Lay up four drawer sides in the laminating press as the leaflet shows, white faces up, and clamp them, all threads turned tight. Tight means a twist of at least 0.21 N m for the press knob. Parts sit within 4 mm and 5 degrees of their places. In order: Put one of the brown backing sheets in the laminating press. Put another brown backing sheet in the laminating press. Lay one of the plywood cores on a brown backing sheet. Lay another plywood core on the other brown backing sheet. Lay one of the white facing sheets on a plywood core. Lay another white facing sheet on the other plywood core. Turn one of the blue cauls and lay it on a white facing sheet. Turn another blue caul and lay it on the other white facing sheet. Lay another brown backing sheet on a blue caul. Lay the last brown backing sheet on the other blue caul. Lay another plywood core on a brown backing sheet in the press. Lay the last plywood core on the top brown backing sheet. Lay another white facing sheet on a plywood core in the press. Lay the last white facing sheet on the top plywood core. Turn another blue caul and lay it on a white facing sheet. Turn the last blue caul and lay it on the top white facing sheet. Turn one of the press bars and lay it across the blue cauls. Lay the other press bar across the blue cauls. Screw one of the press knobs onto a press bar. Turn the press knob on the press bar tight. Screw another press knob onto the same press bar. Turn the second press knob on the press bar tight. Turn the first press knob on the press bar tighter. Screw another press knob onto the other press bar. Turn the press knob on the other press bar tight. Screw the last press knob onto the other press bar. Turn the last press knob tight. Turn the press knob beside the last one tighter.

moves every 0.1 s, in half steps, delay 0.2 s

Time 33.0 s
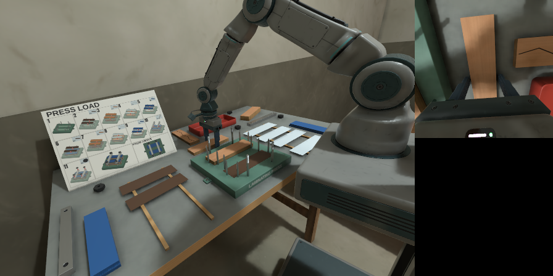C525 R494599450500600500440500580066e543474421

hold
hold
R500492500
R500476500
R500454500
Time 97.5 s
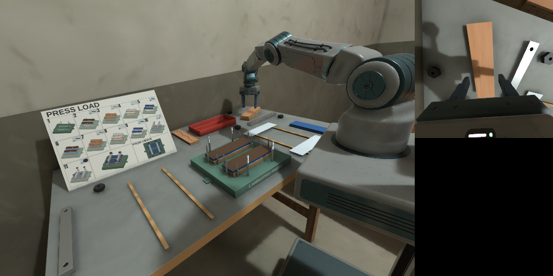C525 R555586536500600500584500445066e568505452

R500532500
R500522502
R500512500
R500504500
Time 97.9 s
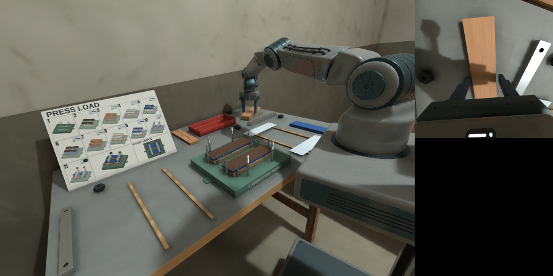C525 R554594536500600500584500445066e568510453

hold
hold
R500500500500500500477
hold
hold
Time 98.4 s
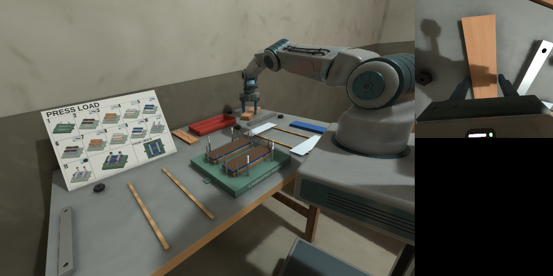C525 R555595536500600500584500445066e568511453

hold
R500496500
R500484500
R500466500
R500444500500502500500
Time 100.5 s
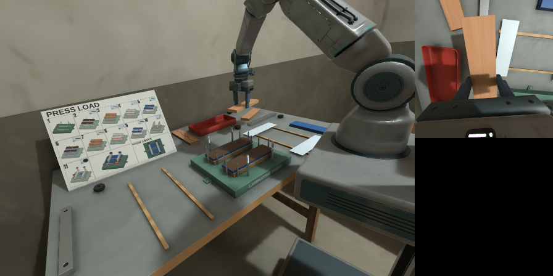C525 R534568482500600501573501431054e552460413

R462498398500506500500
R462500398500506500500
R462500398500508500500
R460498398500508500500
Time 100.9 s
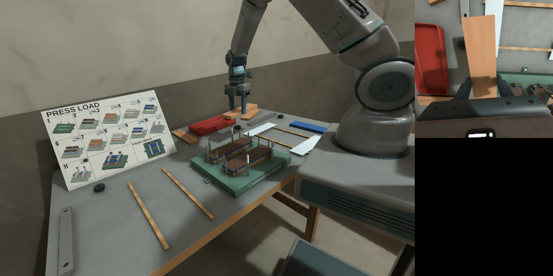C525 R526568460500600500569500428054e550453400

R460498398500506500500
R462498398498506498500
R462500400498506500500
R462500400500508500500
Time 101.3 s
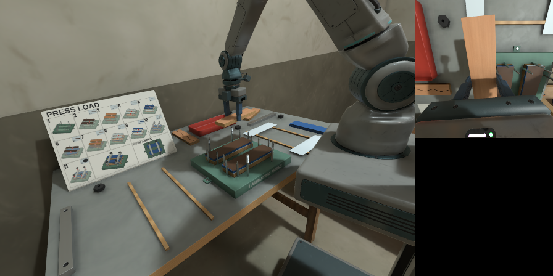C525 R518568439500600501565500424054e550448386

R463500402500508500500
R467510413500506500500
R473520430500506500500
R483526459
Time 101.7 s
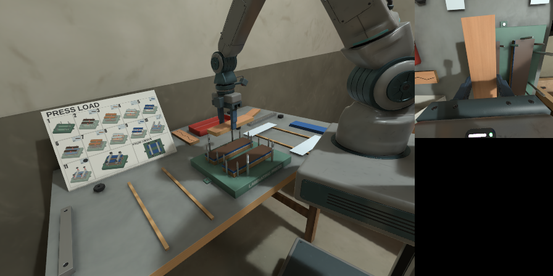C525 R510568419500600500561500421054e550446375

R494526481500502500500
R501518496
R500506500
hold
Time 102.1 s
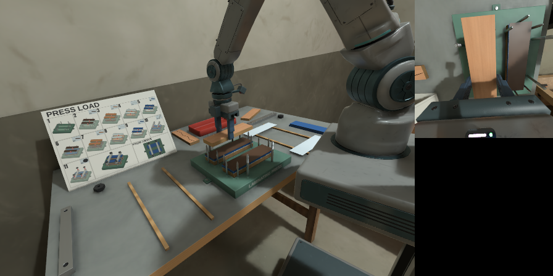C525 R507573411500600500559500419054e547447370

hold
hold
R500512500
R500528498
R500542498
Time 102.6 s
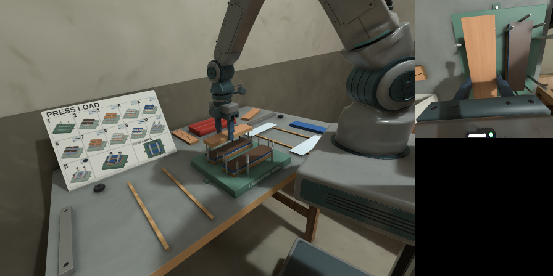C525 R507574411500600500559500419054e547447371

R500546500
R500540500
R500526500
R500512500
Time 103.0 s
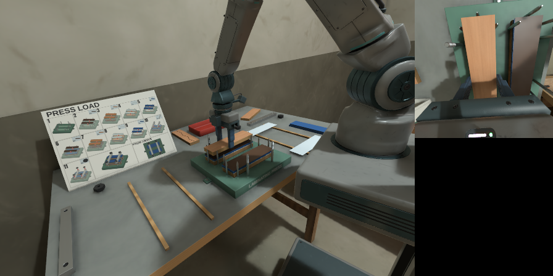C525 R507582411500600500559500419054e542451373

hold
hold
hold
R500500500500500498512
hold
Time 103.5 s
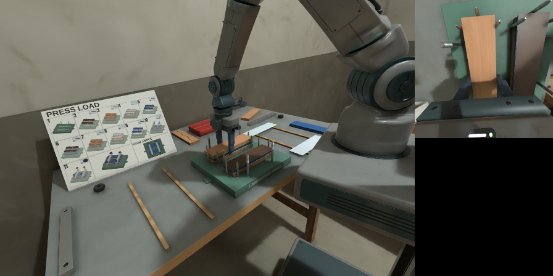C525 R507585411500600500559500419054e540453374

hold
hold
R502492500
R500478500
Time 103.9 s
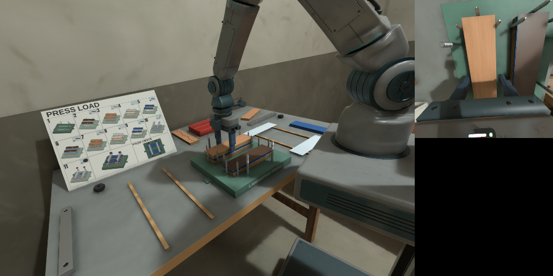C525 R507585411500600500559500419066e540453374

R501456504
R504434511500496500500
R513432532500494500500
R524446564500492500500
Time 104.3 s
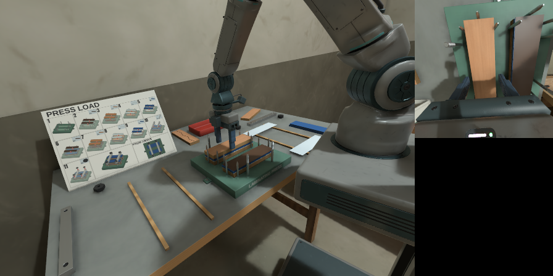C525 R507580411500600500559500420066e542451373

R533468589500492500500
R538486602500492500500
R540498602498494500500
R540502604500494500500
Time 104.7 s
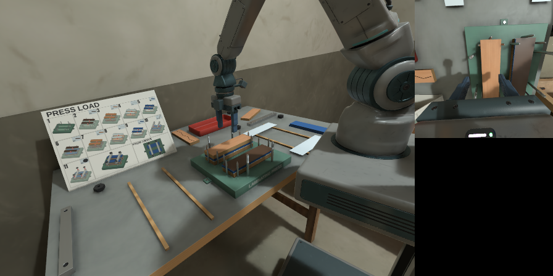C525 R511569422500600500563500423066e550446376

R540500604500494500500
R540500602500492500500
R540500602500494500500
R540502602500494500500
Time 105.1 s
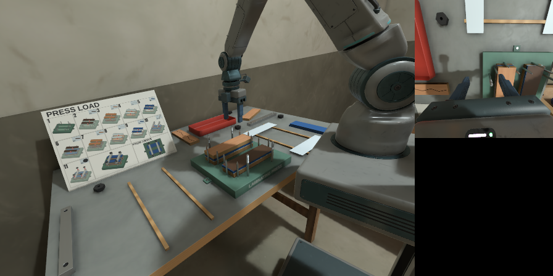C525 R520569444500600500567500426066e550449388

R540500604500494500500
R540500604502492500500
R540500604502492500500e503534563
R538500602500494502500e505536564
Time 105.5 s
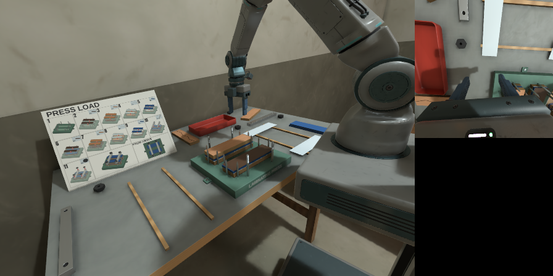C525 R528569465500600499570499429066e550454402

R539500604500494502500
R540500604500494500500
R540500604502494500500
R540502602502494500500
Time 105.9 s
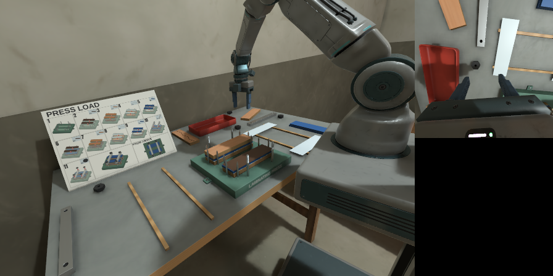C525 R536569486500600499574500433066e552461415

R540502604500492502500
R540500604500492502500
R540502604502492500500
R538506600502494500500
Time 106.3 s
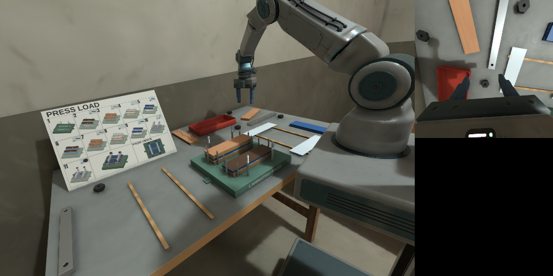C525 R544569508500600499577499436066e556472430

R536524593500494500500
R531546577500492502500
R522566555502492502500
R510574527502494502500
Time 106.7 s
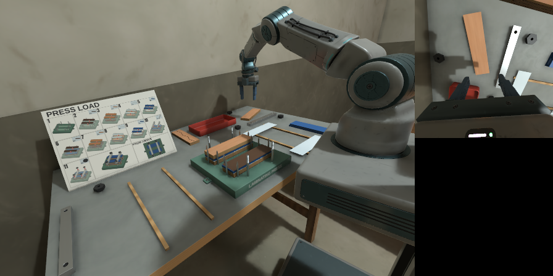C525 R552570528501600499580499440066e564489445

R502568508502496500500
R498550502500496500500
R498528500
R500512500
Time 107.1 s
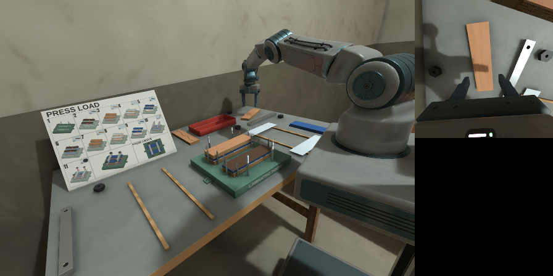C525 R555584536500600500583500444066e568504452

hold
hold
hold
R503514503
